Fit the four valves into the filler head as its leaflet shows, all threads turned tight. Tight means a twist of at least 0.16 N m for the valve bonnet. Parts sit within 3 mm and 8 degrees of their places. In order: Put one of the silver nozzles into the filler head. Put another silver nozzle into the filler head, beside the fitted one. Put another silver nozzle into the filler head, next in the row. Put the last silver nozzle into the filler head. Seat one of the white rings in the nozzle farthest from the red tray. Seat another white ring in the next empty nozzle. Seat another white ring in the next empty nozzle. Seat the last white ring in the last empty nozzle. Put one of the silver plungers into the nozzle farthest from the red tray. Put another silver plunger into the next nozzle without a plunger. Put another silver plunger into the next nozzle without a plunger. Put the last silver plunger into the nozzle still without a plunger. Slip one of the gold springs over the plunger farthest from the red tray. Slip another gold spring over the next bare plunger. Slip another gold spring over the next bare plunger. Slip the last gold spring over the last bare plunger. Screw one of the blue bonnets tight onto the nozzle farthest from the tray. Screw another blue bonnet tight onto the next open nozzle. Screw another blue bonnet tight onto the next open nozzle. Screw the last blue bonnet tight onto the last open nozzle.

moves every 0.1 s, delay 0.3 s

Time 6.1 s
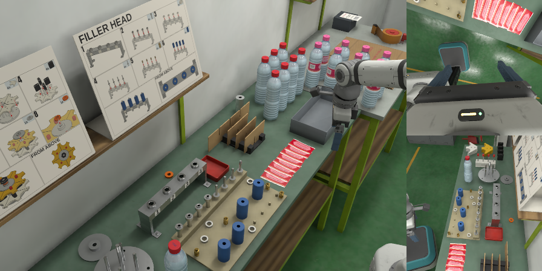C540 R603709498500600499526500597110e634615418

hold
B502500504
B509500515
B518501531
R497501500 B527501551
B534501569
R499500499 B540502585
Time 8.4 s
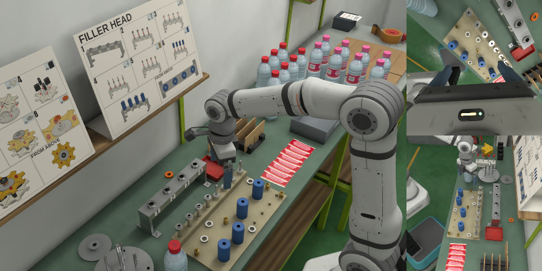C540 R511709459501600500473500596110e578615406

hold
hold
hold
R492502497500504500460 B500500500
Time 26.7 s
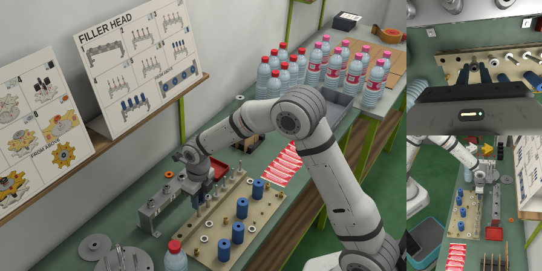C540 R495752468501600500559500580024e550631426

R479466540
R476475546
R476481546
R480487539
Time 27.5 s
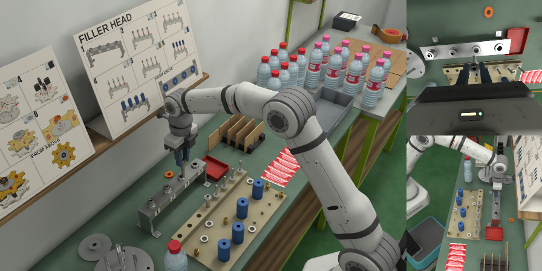C540 R481728493501600499559500580024e547637434

hold
R500499500
R500500500
R500505500
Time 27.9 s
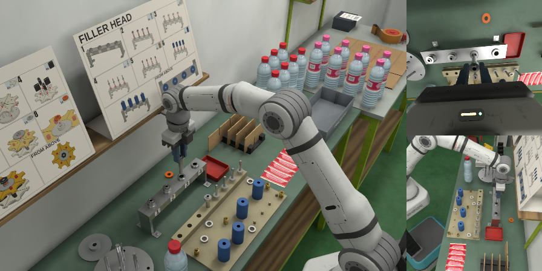C540 R480728496501600500559500580024e545639437

R500511500
R500512500
R500510500
R500510500
R500514500
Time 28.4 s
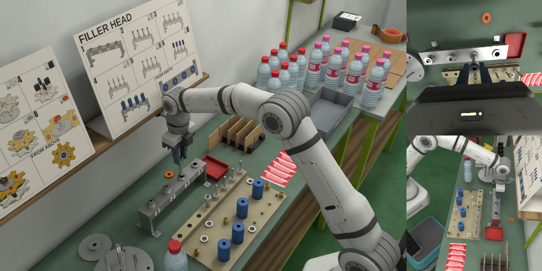C540 R480730496501600500559500580024e545640437

R500521500
R501525500
R501525500
R500523500
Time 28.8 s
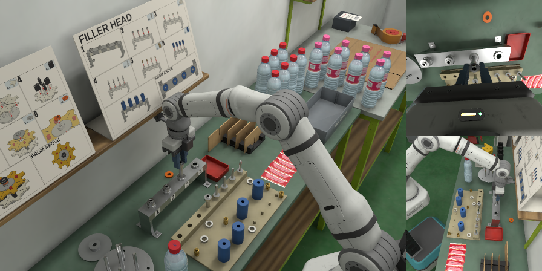C540 R480736496501600500559500580024e544641438

R500517500
R500510500
hold
R500501500
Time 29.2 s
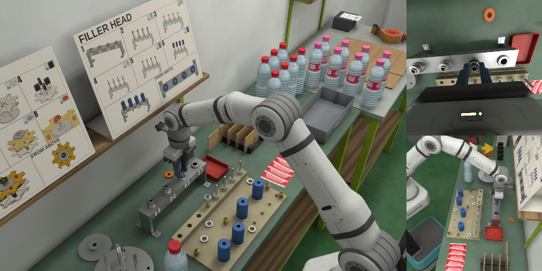C540 R480745496501600499559500580024e541644440

hold
hold
R500501500500500500516
hold
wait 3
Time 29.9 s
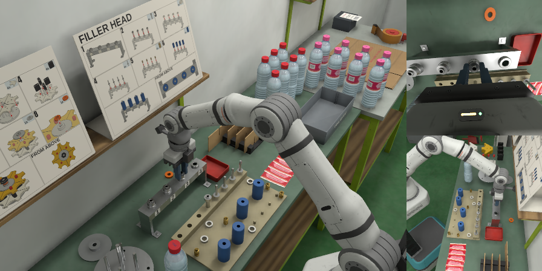C540 R480747496501600500559500580024e541645441

hold
hold
hold
R500491500
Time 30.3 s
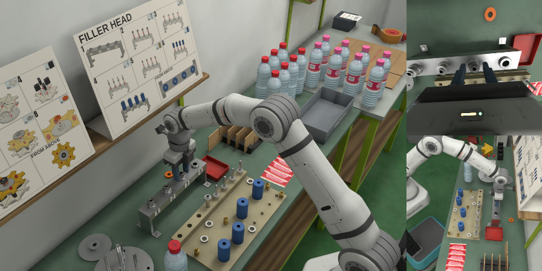C540 R480747496501600500559500580040e541645441

R501483499
R508484493
R517493486
R526503478
R533509473
R536514471
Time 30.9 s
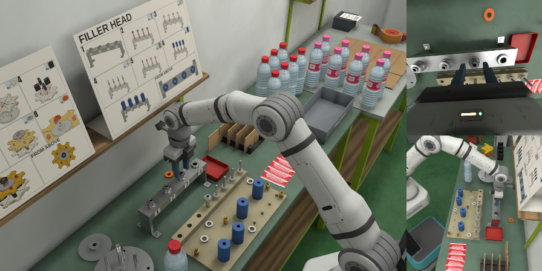C540 R481743495501600500559500580040e543642439

R535515472
R528513477
R521509482
R511505490
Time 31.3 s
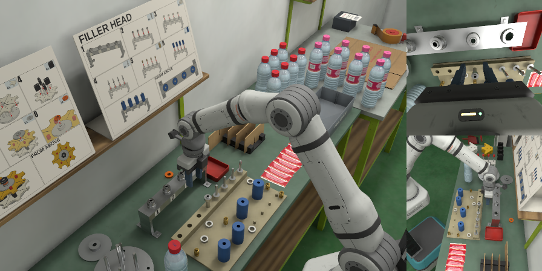C540 R493746485500600500559500580040e550634433

hold
R500500500
hold
hold
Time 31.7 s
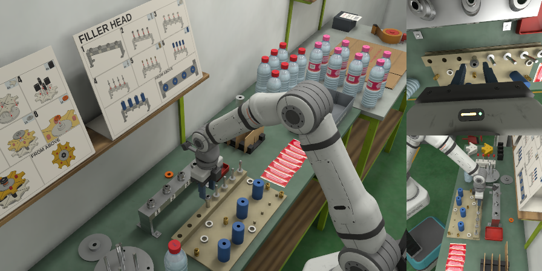C540 R502750478500600500559500580040e554630430

R501507500
R500515500
R500517500
R500513500
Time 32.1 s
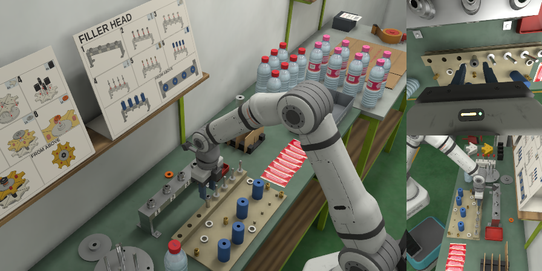C540 R502750478501600500559500580040e554630430

hold
hold
R500500500
R500500500500500500460
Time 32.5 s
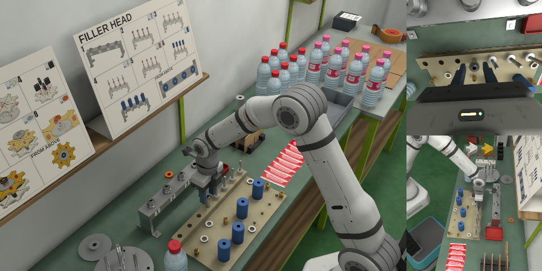C540 R502756478501600500559500580040e552632432

hold
hold
hold
hold
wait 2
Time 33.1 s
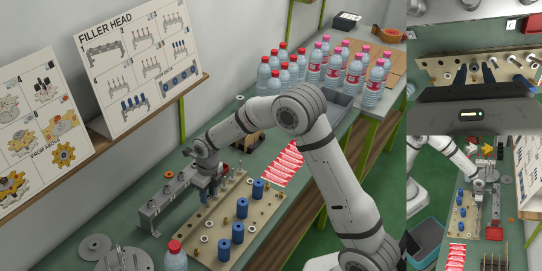C540 R502756478501600500559500580030e551633432

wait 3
R500494500
R500488500
R500480500
R499473502
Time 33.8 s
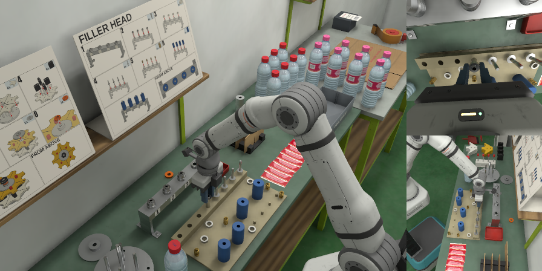C540 R502756478501600500559500580024e551633432

R497463510
R493457522
R488459537
R485467548
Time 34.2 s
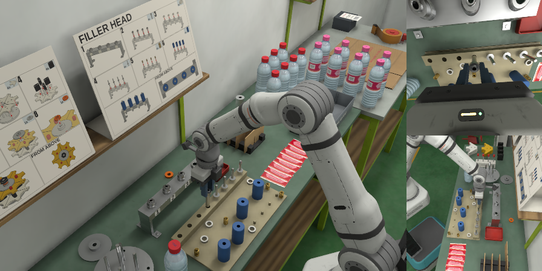C540 R502747478501600500559500580024e554630430

R483476554
R483481554
R485487546
R489492535
